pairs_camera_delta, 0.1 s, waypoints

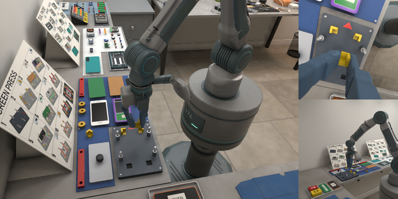R -32 79 766, -5 76 65, 97 -11 20, 17. Base. Camera 657, 6 -77 -64

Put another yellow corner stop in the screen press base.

position x=+22 y=+41 z=-43 rotation rx=-0.6 ry=-0.4 rz=+0.9 grip=-5 | base forward=+0 left=+0 turn_left=+0.0
